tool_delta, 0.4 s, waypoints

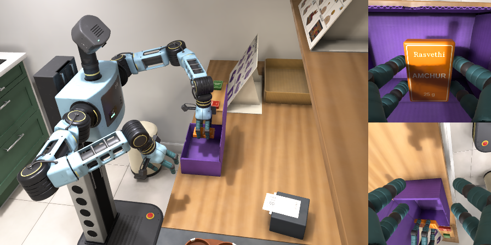R -114 811 896, 31 89 33, -89 16 42, 56, tips 18 -36 131, 19 36 131, -19 37 131, -19 -36 131. L 35 862 1154, -1 100 1, 17 -1 98, 51, tips 19 33 131, 19 -34 131, -19 -34 131, -19 33 131. Base. Camera 1838, -3 58 82, 100 6 0

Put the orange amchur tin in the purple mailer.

R499500500500500500501t500499500i500500500m500501500r500499500 L499484578501499501485t500492499i500515497m500515497r500487497 B500500500
